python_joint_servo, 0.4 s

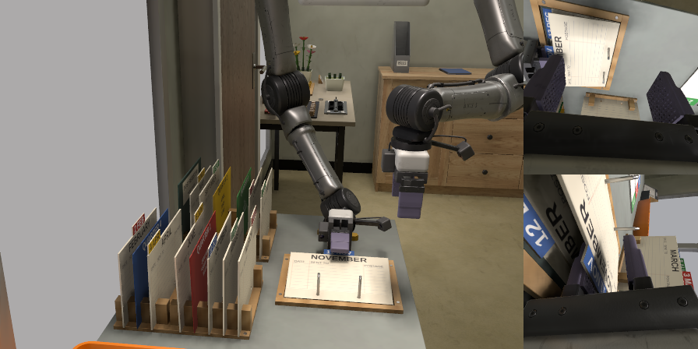R joints -6 -6 -33 48 54 47 47, 358 -40 42, 97 -4 -24, 24 -1 97, 29. L joints 33 16 -56 86 35 -93 -41, 472 69 216, 0 0 -100, 100 -3 0, 94. Torso joints 601. Camera 1449 -102 593, -94 -9 -32, -10 100 0
right.servo_j([-0.100, -0.100, -0.585, 0.841, 0.942, 0.814, 0.815])
right.gripper.move(0.029)
left.servo_j([0.570, 0.275, -0.981, 1.493, 0.618, -1.619, -0.707])
left.gripper.move(0.094)
torso.move(0.601)

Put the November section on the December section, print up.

right.servo_j([-0.187, -0.085, -0.596, 0.913, 0.924, 0.839, 0.804])
right.gripper.move(0.043)
left.servo_j([0.569, 0.275, -0.981, 1.494, 0.618, -1.619, -0.706])
